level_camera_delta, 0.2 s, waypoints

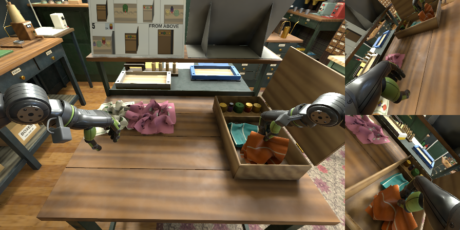R 338 431 396, 1 100 -1, -27 2 96, 0, tips 13 36 125, 22 50 125, 5 52 127, -12 47 121, -28 49 109. L -200 384 322, -1 100 2, -71 1 -70, 36, tips 15 -21 125, 21 -72 125, 4 -72 125, -13 -73 122, -27 -75 109. Base. Head 0 40. Camera 538, 1 65 76, 100 -1 0

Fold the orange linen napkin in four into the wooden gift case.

R501515516498500500500t506533485i498483492m500488494r500500500l500500500 L500500500500500500501t500500500m500500500r500501500l500500500 B500500500
